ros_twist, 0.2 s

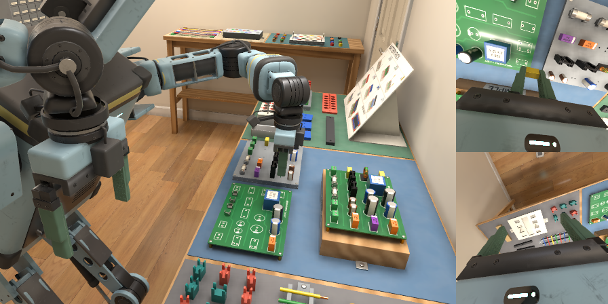R 380 -282 1118, 0 0 -100, 0 100 0, 110. L 528 247 932, -1 0 -100, -11 99 1, 25. Base. Camera 665 -589 1423, -29 83 -47, 94 33 2

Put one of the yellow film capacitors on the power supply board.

right_twist: {linear: {x: 0.000, y: 0.000, z: 0.000}, angular: {x: 0.00, y: 0.00, z: 0.00}}
right_gripper: {position: 0.110}
left_twist: {linear: {x: 0.044, y: -0.092, z: -0.093}, angular: {x: 0.00, y: 0.00, z: 0.00}}
left_gripper: {position: 0.019}
cmd_vel: {linear: {x: 0.000, y: 0.000}, angular: {z: 0.00}}
